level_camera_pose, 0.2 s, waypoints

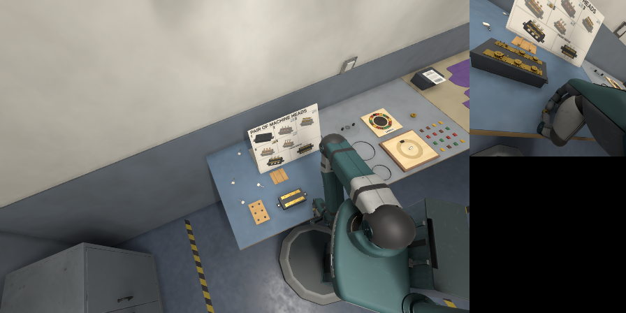R 276 1208 314, -15 99 1, 7 0 100, 2, tips 18 34 106, 19 57 108, 7 43 67. Base. Camera 1205, -12 87 49, 99 13 0
R569802328485599501507500600002t500500500i500500500m500500500 B500500500

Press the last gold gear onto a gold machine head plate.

R569798328485599501507500600000t500503499i501496498m500500498
